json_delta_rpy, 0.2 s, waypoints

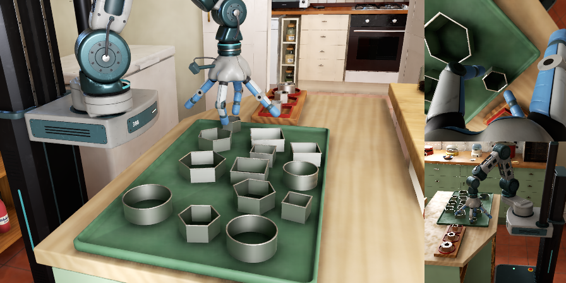R 413 72 54, 0 0 -100, 9 100 0, 63, tips 0 -41 157, 124 0 138, 0 41 157, -124 0 138. Base. Camera 673 -891 383, -29 88 -38, 95 30 -3

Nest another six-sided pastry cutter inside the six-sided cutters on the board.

{"arm": {"position": {"x": 0.0, "y": 0.0, "z": -10.1}, "grip": 0.36, "thumb": {"thumb_x": 0.0, "thumb_y": 1.4, "thumb_z": 0.2}, "index": {"index_x": -1.0, "index_y": 0.0, "index_z": 0.0}, "middle": {"middle_x": 0.0, "middle_y": -4.0, "middle_z": 0.0}, "ring": {"ring_x": 1.0, "ring_y": 0.0, "ring_z": 0.0}}, "base": {"forward": 0.1, "left": 0.0, "turn_left": 0.0}}
